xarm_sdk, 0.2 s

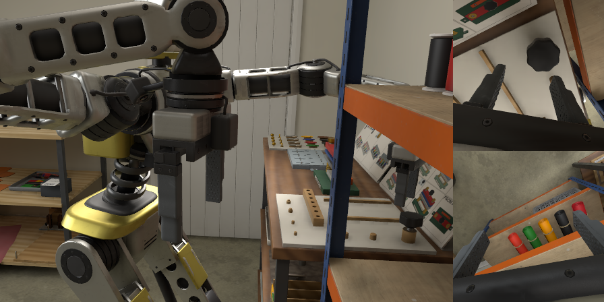R 291 -391 220, 0 0 -100, 0 100 0, 110. L 571 110 102, 0 0 -100, -36 -93 0, 59. Base. Camera 464 -788 399, -31 92 -24, 94 33 2
right.set_servo_cartesian([291.4, -391.5, 220.5, -179.9, 0.0, 180.0])
right.set_gripper_position(850)
left.set_servo_cartesian([570.6, 109.8, 101.8, 179.8, 0.2, -21.4])
left.set_gripper_position(457)
base.move(0.0, 0.0, 0.0)

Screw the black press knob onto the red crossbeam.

right.set_servo_cartesian([291.3, -391.5, 220.5, -180.0, 0.0, 180.0])
left.set_servo_cartesian([584.1, 87.3, 90.8, 179.8, 0.2, -10.4])
base.move(-0.1, 0.0, 0.0)
